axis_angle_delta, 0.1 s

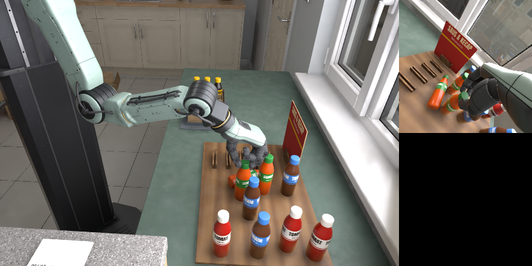R 573 284 936, 3 4 -100, 58 82 5, 16, tips 19 39 148, 31 75 150, 9 75 149, -13 49 72. Base. Camera 944 -266 1467, -59 58 -55, 70 72 1

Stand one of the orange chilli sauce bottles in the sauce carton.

position: 0.0 0.0 0.2; gripper: 0.1; thumb: 0.3 2.8 -1.1; index: -0.3 -1.5 -0.5; middle: -0.1 -1.3 -0.6; ring: 0.0 0.1 -0.2
base: 0.0 0.0 0.0
